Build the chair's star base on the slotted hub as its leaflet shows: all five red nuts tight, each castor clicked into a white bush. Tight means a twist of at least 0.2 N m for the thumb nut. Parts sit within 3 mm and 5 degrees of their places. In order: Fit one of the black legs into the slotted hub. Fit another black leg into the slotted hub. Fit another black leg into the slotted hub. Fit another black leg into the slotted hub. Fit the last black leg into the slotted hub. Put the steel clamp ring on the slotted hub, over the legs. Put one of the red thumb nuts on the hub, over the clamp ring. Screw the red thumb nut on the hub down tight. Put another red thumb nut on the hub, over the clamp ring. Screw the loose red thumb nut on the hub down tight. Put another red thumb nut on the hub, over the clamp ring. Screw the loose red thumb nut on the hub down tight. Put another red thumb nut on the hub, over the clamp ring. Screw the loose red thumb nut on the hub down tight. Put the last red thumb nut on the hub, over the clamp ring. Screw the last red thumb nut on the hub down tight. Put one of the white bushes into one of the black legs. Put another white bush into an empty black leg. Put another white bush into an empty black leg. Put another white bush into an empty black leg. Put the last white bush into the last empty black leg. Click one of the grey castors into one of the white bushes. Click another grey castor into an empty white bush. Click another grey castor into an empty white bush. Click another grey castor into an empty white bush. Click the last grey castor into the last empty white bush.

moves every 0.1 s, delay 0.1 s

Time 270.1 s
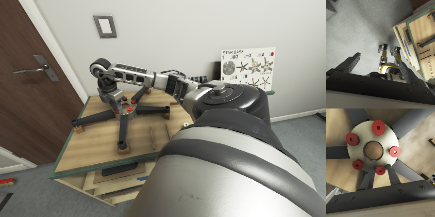C541 R448597349500600500595500468035e518558347 L419497209500600500550500587110e439476149 E440542

R500500501500441500500
R500500500500441500500
R500500500500441500500
R500500500500441500500
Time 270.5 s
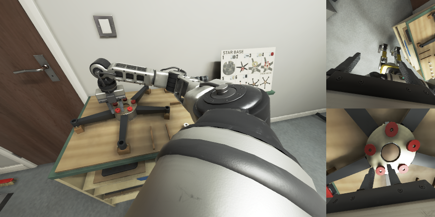C541 R448597349500600500590500544035e518556347 L419497209500600500550500587110e439476149 E440542

R500500500500441500500
R500499500500441500500
R500500500499441500500
R500500500499441500500
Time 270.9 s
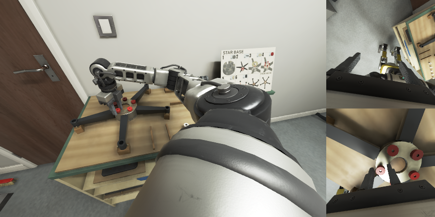C541 R448597349500600500522500598035e519554348 L419497209500600500550500587110e439476149 E440542

R500500500500441501500
R500500500500441501500
R500500500500441500500
R500500500500441500500
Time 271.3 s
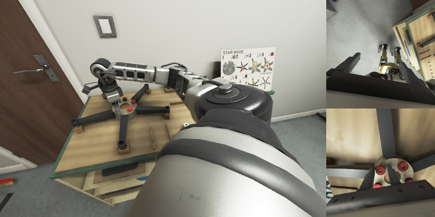C541 R448597349500600500438500578035e519552349 L419497209500600500550500587110e439476149 E440542

R500500500500441500500
R500500500500441500500
R500500500500441500500
R500500500500441500500
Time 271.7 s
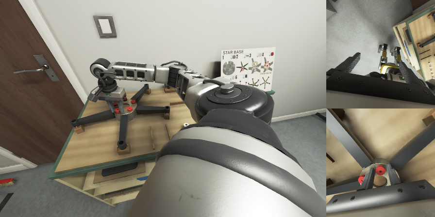C541 R448597349500600500401500489035e520550349 L419497209500600500550500587110e439476149 E440542

R500500500500441500500
R500500500500441500500
R500500500500441500500
R499500500500445500500
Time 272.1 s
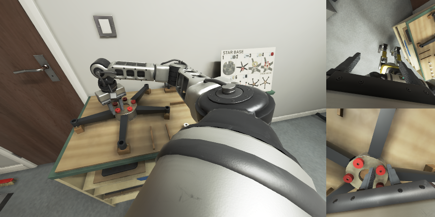C541 R448597349500600500446500416035e520549349 L419497209500600500550500587110e439476149 E440542

R499500500500465500500
R500500500
hold
R500500500500500500500
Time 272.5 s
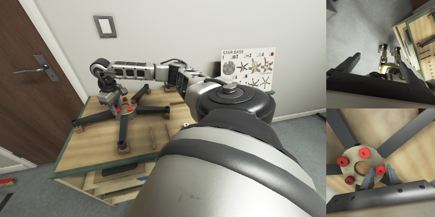C541 R448597349500600500475500403035e519548350 L419497209500600500550500587110e439476149 E440542

hold
hold
R500500500500523500465
R500500500500546500500
R500500500500554500500
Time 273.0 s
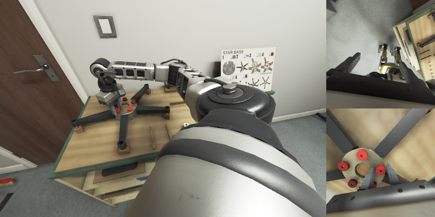C541 R448597349500600500444500417024e519549349 L419497209500600500550500587110e439476149 E440542

R500500500500554500500
R500500500500554500500
R500500500500554500500
R500500499500554500500
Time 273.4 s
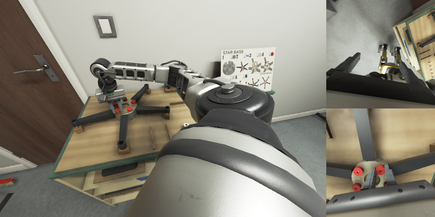C541 R448597349500600500403500474024e519550349 L419497209500600500550500587110e439476149 E440542

R500500499500554500500
R500500499500554500500
R500500499500554500500
R500500500500554500500
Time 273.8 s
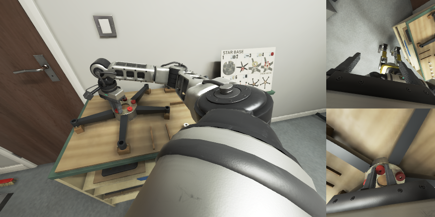C541 R448597349500600500415500553024e519551349 L419497209500600500550500587110e439476149 E440542

R499500500500554500500
R499500500500554500500
R499500500500554500500
R499500500500554500500
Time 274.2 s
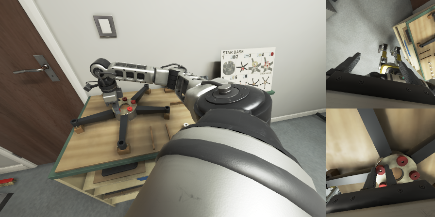C541 R448597349500600500491500600024e519553348 L419497209500600500550500587110e439476149 E440542

R499500500500555500500
R499500500500555500500
R499500500500552500500
R499500500500542500500
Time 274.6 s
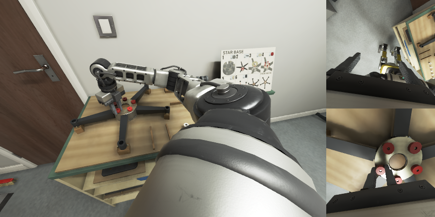C541 R448598349500600500566500575024e518555348 L419497209500600500550500587110e439476149 E440542

R499500500500531500500
R499499500500526500500
R499499501500525500500
R500499501500525500500
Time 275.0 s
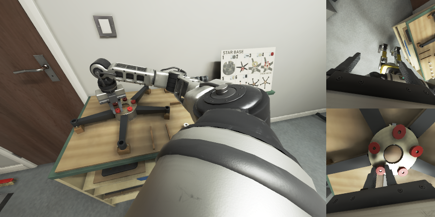C541 R448598349500600500591500541024e518556347 L419497209500600500550500587110e439476149 E440542

R500499501500526500500
R500499501500526500500
R500499500500525500500
R500499501501525500500
